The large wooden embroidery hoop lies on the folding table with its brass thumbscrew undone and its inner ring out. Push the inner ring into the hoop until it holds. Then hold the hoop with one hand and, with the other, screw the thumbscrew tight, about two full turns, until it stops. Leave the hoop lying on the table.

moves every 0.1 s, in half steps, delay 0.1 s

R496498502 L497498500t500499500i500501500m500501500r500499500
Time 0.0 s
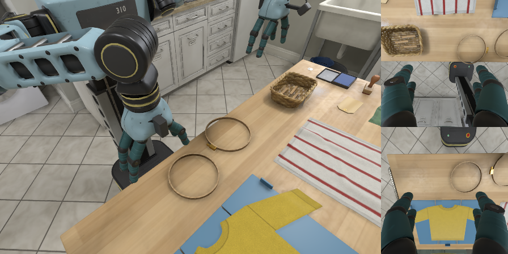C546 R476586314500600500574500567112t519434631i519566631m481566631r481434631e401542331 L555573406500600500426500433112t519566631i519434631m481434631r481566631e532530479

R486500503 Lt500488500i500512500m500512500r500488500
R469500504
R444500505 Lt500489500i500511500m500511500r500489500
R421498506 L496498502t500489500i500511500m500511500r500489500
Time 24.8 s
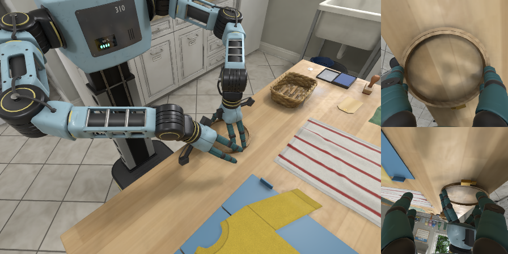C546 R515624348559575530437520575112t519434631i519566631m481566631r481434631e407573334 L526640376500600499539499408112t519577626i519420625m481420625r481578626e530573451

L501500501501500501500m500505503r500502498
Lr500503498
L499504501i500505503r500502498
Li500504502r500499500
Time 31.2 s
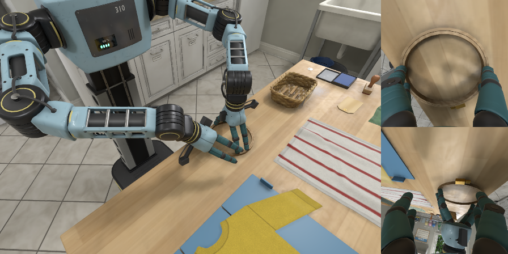C546 R515624348559575530437520575112t519434631i519566631m481566631r481434631e407573334 L528640373500600500539500408112t518576628i519424627m481424627r481575627e529572448

Li500502502r500498501
L500502500i500503502r500497502
Lm500504502r500497501
Li500500499
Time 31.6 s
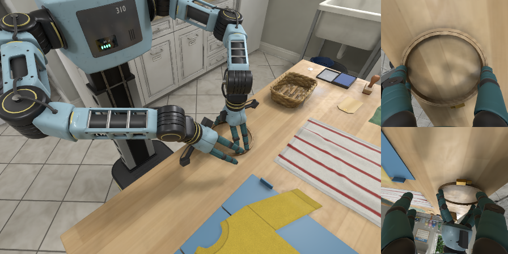C546 R515624348559575530437520575112t519434631i519566631m481566631r481434631e406573334 L528639373500600500539500408112t518575628i519425628m481425628r481574628e529572448

Lt500499500i500497497r500500499
L497506503
Li500501501r500501500
L499508504t500498501r500500501
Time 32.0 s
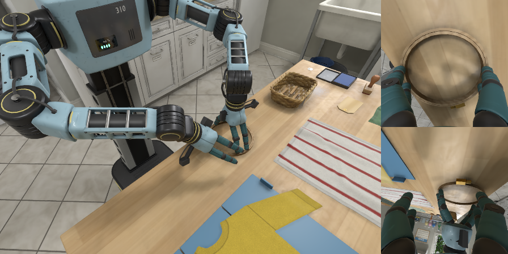C546 R515624348559575530437520575112t519434631i519566631m481566631r481434631e406573334 L528639373500600500539500408112t518575628i519423625m481425628r481574627e529572449

Lm500505502r500497502
Li500503502r500498502
Li500504502r500497502
hold
hold
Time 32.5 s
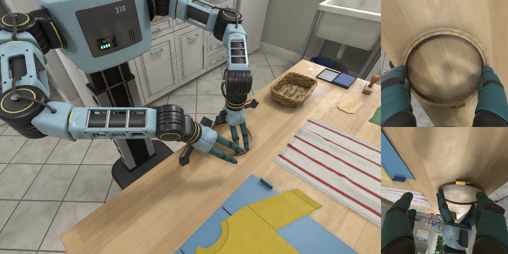C546 R515624348559575530437520575112t519434631i519566631m481566631r481434631e406573334 L528639373500600500539500408112t518575628i519425627m481426628r481575628e529572449

Lt500504497i500498499m500496498r500503498
Lt500502498i500497498m500493496r500505497
Li500496498m500492495r500506497
Lm500493495r500505497
Lt500501499i500499500m500497498r500501499
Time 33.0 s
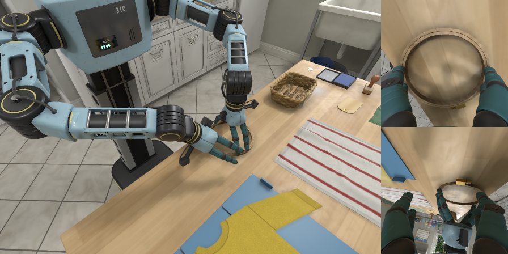C546 R515624348559575530437520575112t519434631i519566631m481566631r481434631e406573334 L528640373500600500539500408112t518578625i519420625m481418623r481581624e529572449

Li500503503m500503502r500499501
Li500507504m500505503r500498501
Li500508504m500505503r500496502
Lt500499501m500505503r500497502
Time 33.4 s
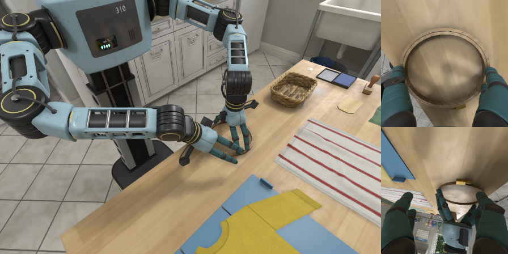C546 R515624348559575530437520575112t519434631i519566631m481566631r481434631e406573334 L528640373500600500539500408112t518579624i519421626m481421624r481580625e529572449

Li500506503m500507504r500495503
Li500505503r500493504
Li500504502m500506504r500494503
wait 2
L499506501
L499508501
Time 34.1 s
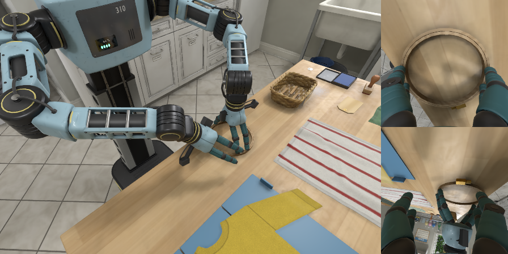C546 R515624348559575530437520575112t519434631i519566631m481566631r481434631e406573334 L528640373500600500539500408112t518578625i519423626m481423626r481577626e529572449

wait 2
R512508492 Lm500498498
R524516486 L499510501t500501499m500496497
R528524493 Lm500496497
R523528505 Lm500498498
R516528512 Li500505503m500502500
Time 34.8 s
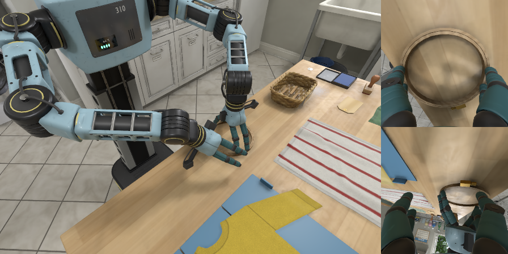C546 R519627347559575530437519575112t519434631i519566631m481566631r481434631e411574337 L528640373500600500539500408112t518579624i519422625m481419624r481578626e529573449

R510526512 Lt500501499i500506503m500504502
R504530507 L499510501m500504503
R502536504 Lm500504503
R499530501 Lm500504503
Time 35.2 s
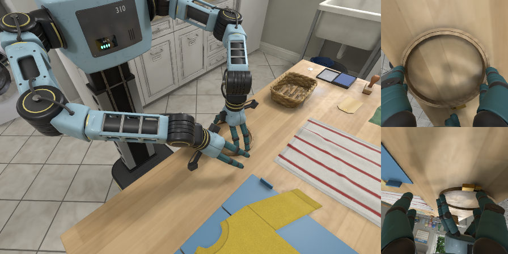C546 R521632348559575530437520575112t519434631i519566631m481566631r481434631e413577339 L528640373500600500539500408112t518580623i519422625m481421624r481578626e529573449

R497520500 Lm500504503
R497518497 Lm500504503
R499516499 Lm500505504
R500514500 Li500504502m500507504
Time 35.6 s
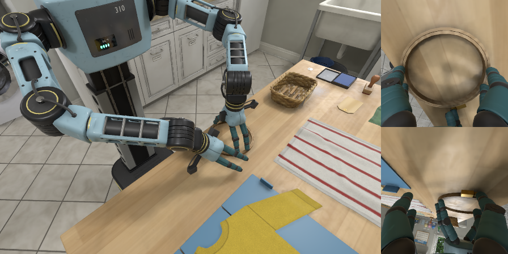C546 R520635347558575531436518575112t519434631i519566631m481566631r481434631e413578339 L528640373500600500539500408112t518580623i519422625m481421625r481578626e529573448

R497510497 L499512501
R494498495 L499510501
R493486493
R501476501497502497500
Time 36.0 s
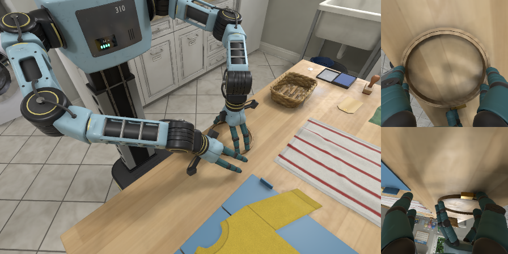C546 R519635347558575531437518575112t519434631i519566631m481566631r481434631e412578339 L528640373499600500539500408112t518580623i519423625m481422626r481578625e529573448

R510474512
R513496515
R507520510
R500526503
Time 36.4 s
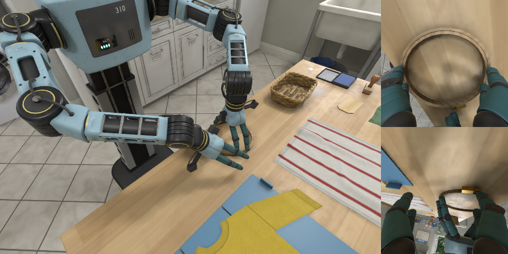C546 R521632348559575530437520575112t519434631i519566631m481566631r481434631e413577339 L528640373500600500539500408112t518580623i519423625m481422626r481578625e529573448

R496518499
R497518497
R497518497
R499516499 L500512500
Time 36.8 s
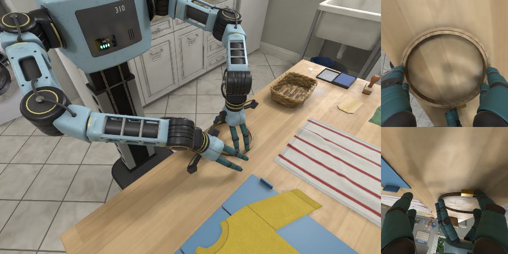C546 R520634348558575531437518575112t519434631i519566631m481566631r481434631e413578339 L528640373500600500538500408112t518580623i519423625m481422626r481578625e529573448

R497510497
R494498495 L499510501
R494486492
R503476500
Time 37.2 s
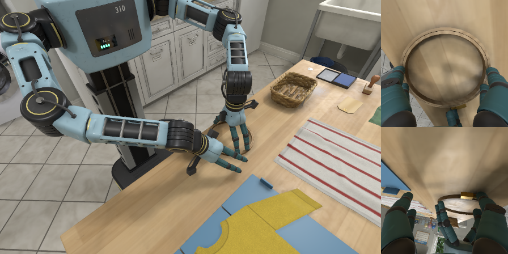C546 R519635347558575530437518575112t519434631i519566631m481566631r481434631e412578339 L528640373499600500539500408112t518580623i519423625m481422626r481578625e529573448

R510476512
R512496517
R506520511
R501526501
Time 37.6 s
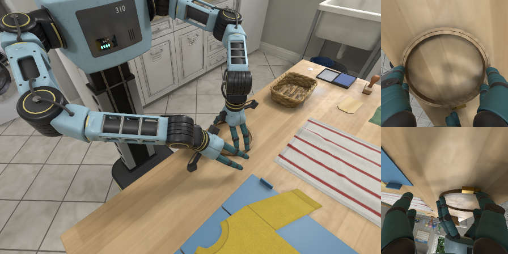C546 R521632348559575530437520575112t519434631i519566631m481566631r481434631e413577339 L528640373500600500539500408112t518580623i519423625m481422626r481578625e529573448

R497518497
R496518496 L500510500
R497516497
R499516499
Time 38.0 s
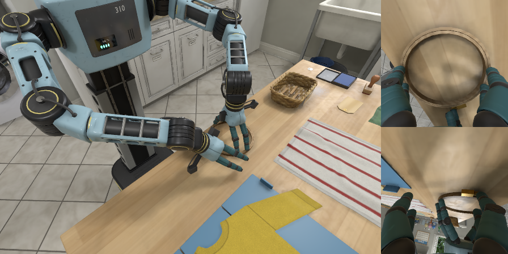C546 R520634348558575531437518575112t519434631i519567631m481566631r481434631e413578339 L528640373500600500538500408112t518580623i519423625m481422626r481578625e529573448

R497512497
R494498495 L499512501
R491486492i500499501
R500476500i500499501 L500510500
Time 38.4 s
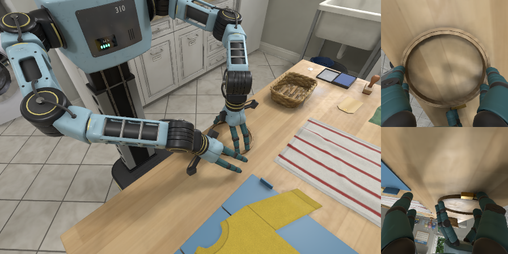C546 R519635347558575530437518575112t519434631i519566631m481566631r481434631e412578339 L528640373500600500539500408112t518580623i519423625m481422626r481578625e529573448

R512476511
R513498515
R509520511
R502526504
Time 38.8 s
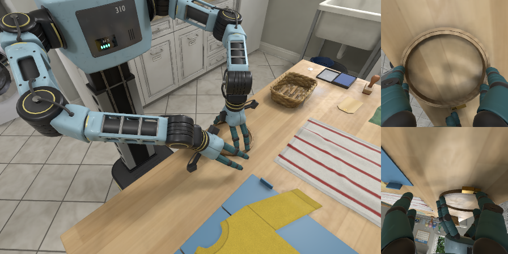C546 R520632348559575530437520575112t519434631i519566632m481566631r481434631e413577339 L528640373499600500539500408112t518580623i519422625m481422626r481578625e529573448

R497518497
R497518497i500500499
R499518499
R499516499
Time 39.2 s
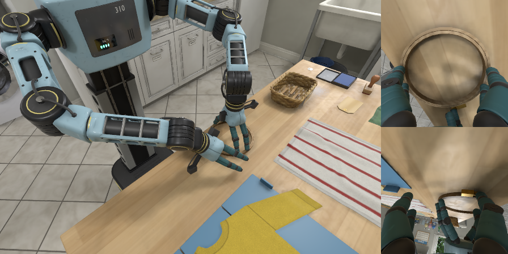C546 R520634348558575531437518575112t519434631i519566631m481566631r481434631e413578339 L528640373500600500538500408112t518580623i519422625m481422626r481578625e529573448

R497512497 L499512501
R493498493
R491486492i500500501 L500510500
R500476500
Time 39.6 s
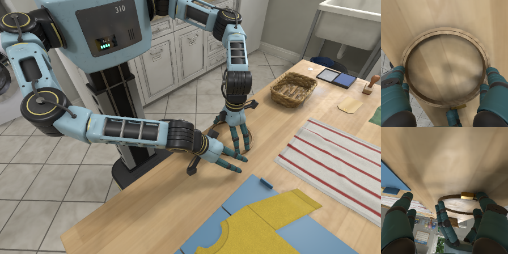C546 R519635347558575530437519575112t519434631i519566630m481566631r481434631e412578339 L528640373499600500539500408112t518580623i519422625m481422626r481578625e529573448

R510476512 L499510501
R513496515
R509520511
R503526503
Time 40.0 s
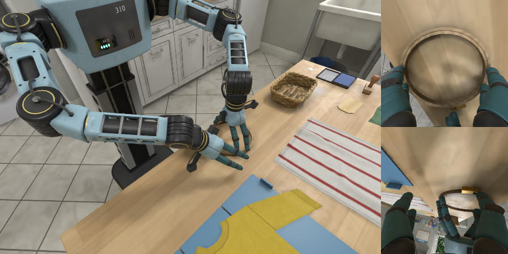C546 R520632348559575530437520575112t519434631i519566631m481566631r481434631e413577339 L528640373500600500539500408112t518580623i519422625m481422626r481578625e529573448

R497518497
R497518497i500499500
R499516499
hold
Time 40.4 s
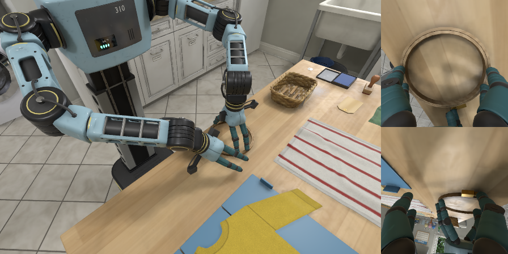C546 R520635347558575531437519575112t519434631i519567631m481566631r481434631e413578339 L528640373500600500538500408112t518580623i519423625m481422626r481578625e529573448

Ri500498501
hold
hold
R500510500
R497510497i500497501
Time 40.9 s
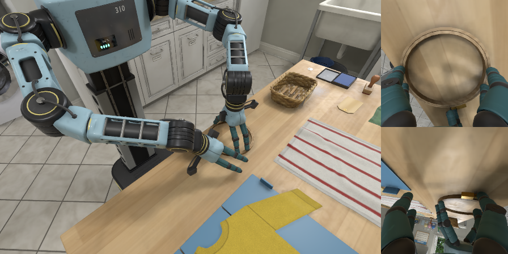C546 R520635347558575531436519575112t519434631i519567630m481566631r481434631e413578339 L528640373500600500539500408112t518580623i519423625m481422626r481578625e529573448

R493498493
R491486492i500497502
R501476501
R512476514i500500501
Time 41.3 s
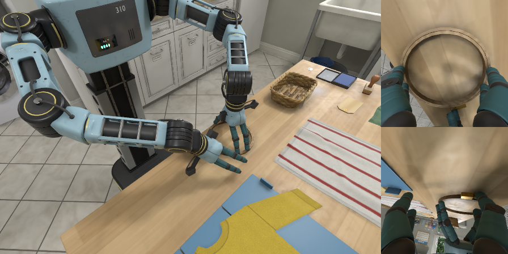C546 R519633347559575530437519575112t519434631i519565632m481566631r481434631e412577338 L528640373499600500539500408112t518580623i519423625m481422626r481578625e529573448

R513496515i500501499
R507520510
R500526503i500501499
R497518497
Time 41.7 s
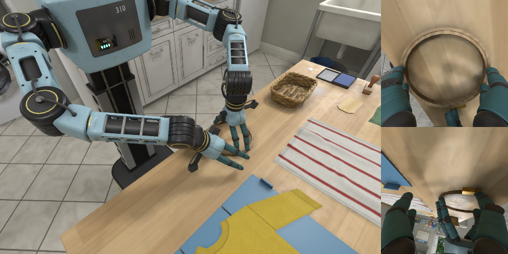C546 R520633348559575530437519575112t519434631i519565631m481566631r481434631e413577339 L528640373500600500539500408112t518580623i519423625m481422626r481578625e529573448

R497518497
R499516499
R499514499i500501500
R497510497
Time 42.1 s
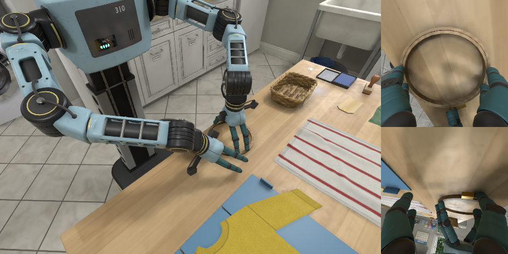C546 R520635347558575531437519575112t519434631i519566631m481566631r481434631e413578339 L528640373500600500538500408112t518580623i519423625m481422626r481578625e529573448

R493500493
R491486492
R500476500
R510474512
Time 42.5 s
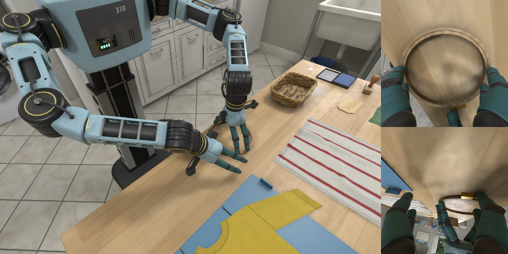C546 R519633346559575530437519575112t519434631i519567631m481566631r481434631e412577338 L528640373499600500539500408112t518580623i519423625m481422626r481578625e529573448

R513498515
R509520511
R502526504
R497518500i500499500
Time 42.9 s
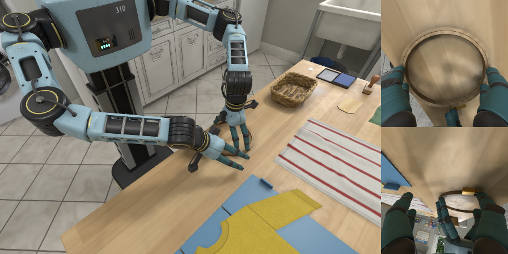C546 R520633348559575530437519575112t519434631i519567631m481566631r481434631e413577339 L528640373500600500539500408112t518580623i519423625m481422626r481578625e529573448

R497518497
R499516499
R499514499i500499501
R497510497
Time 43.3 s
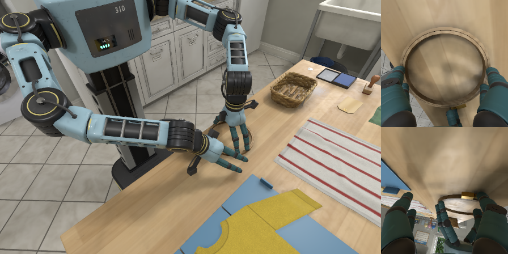C546 R520635347558575531437519575112t519434631i519567630m481566631r481434631e413578339 L528640373500600500538500408112t518580623i519423625m481422626r481578625e529573448

R493498493
R491486492
R500476500
R510476512
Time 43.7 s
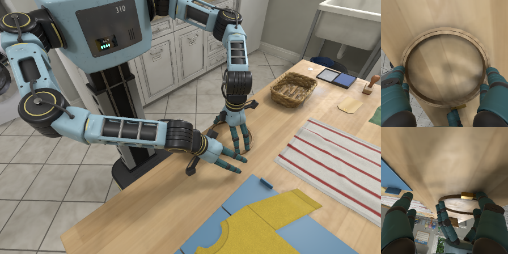C546 R519633346559575530437519575112t519434631i519566631m481566631r481434631e412577338 L528640373499600500539500408112t518580623i519423625m481422626r481578625e529573448

R513498515
R509520511
R503526503i500501500
R499518499
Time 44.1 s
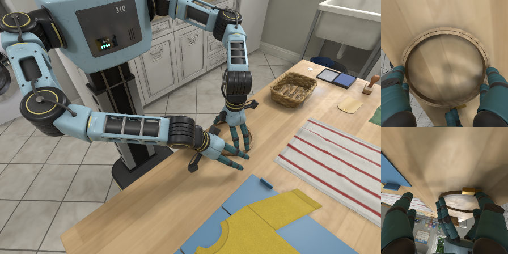C546 R520633348559575530437519575112t519434631i519566631m481566631r481434631e413578339 L528640373500600500539500408112t518580623i519423625m481422626r481578625e529573448

R497518497
R499516499
R499514499
R496512499i500499500
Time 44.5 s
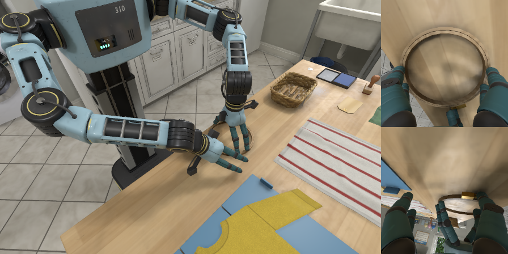C546 R520635347558575531437519575112t519434631i519567631m481566631r481434631e413578339 L528640373500600500538500408112t518580623i519423625m481422626r481578625e529573448

R493500493
R491486492i500499500
R500476500
R512476514
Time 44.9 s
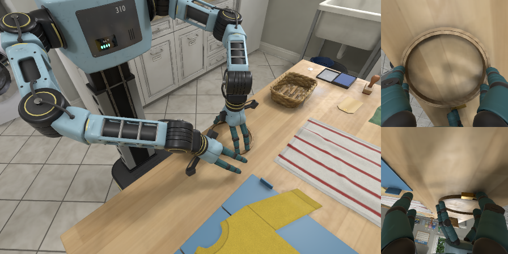C546 R519633346559575530437519575112t519434631i519566631m481566631r481434631e412577338 L528640373499600500539500408112t518580623i519423625m481422626r481578625e529573448

R513498515
R509520511
R502526504
R497518497
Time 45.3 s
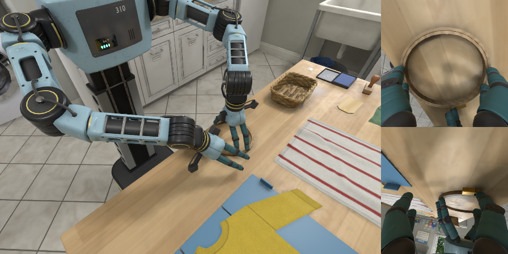C546 R520633348559575530437519575112t519434631i519566631m481566631r481434631e413578339 L528640373500600500538500408112t518580623i519423625m481422626r481578625e529573448

R497516497
R499516499
R499514499
R497510497
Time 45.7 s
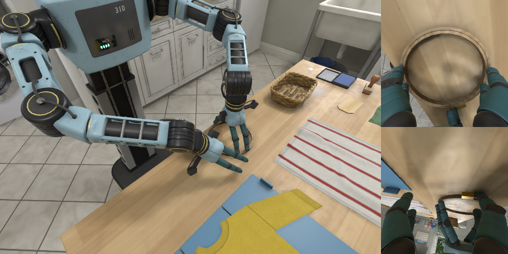C546 R520635347558575531437519575112t519434631i519566631m481566631r481434631e413578339 L528640373500600500538500408112t518580623i519423625m481422626r481578625e529573448

R493500493
R491486492
R500476500
R510474512
